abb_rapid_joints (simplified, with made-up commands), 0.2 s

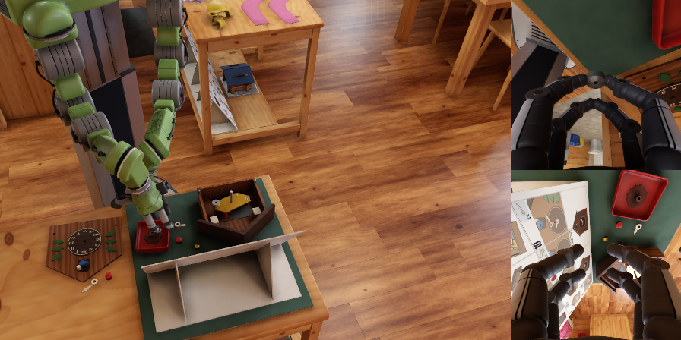R joints 14 6 80 34 130 154 -42, 570 -262 224, 13 22 -97, -86 51 0, 29, tips 19 -22 147, 18 22 147, -18 22 147, -18 -23 146. L joints -47 1 58 44 149 140 -67, 318 -188 68, -35 -17 -92, 41 -91 1, 17, tips 18 16 146, 18 -17 145, -18 -7 146, -18 3 146. Torso joints 682. Base. Camera 1287 -716 1277, -45 53 -72, 74 68 3
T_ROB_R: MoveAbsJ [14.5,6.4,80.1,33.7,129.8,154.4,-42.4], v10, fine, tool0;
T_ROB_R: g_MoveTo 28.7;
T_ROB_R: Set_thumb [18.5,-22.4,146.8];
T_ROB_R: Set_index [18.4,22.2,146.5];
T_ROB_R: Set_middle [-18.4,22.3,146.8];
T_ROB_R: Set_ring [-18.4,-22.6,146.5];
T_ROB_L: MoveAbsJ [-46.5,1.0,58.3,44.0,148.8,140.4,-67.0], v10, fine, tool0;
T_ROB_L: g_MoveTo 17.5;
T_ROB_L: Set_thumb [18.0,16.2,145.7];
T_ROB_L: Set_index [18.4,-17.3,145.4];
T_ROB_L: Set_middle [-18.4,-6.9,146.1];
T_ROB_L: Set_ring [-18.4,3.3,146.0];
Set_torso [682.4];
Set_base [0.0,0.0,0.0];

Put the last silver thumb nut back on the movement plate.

T_ROB_R: MoveAbsJ [14.4,6.5,80.0,33.7,129.8,154.4,-42.3], v10, fine, tool0;
T_ROB_R: g_MoveTo 29.3;
T_ROB_R: Set_index [18.4,22.6,147.0];
T_ROB_R: Set_middle [-18.4,22.5,146.9];
T_ROB_R: Set_ring [-18.4,-22.5,147.0];
T_ROB_L: MoveAbsJ [-44.0,0.7,66.8,39.4,141.6,149.7,-74.2], v300, fine, tool0;
T_ROB_L: g_MoveTo 2.5;
T_ROB_L: Set_thumb [18.0,0.3,138.7];
T_ROB_L: Set_index [18.4,6.7,135.4];
T_ROB_L: Set_middle [-18.4,18.1,132.1];
T_ROB_L: Set_ring [-18.4,-21.7,131.0];
Set_base [0.1,0.0,0.0];
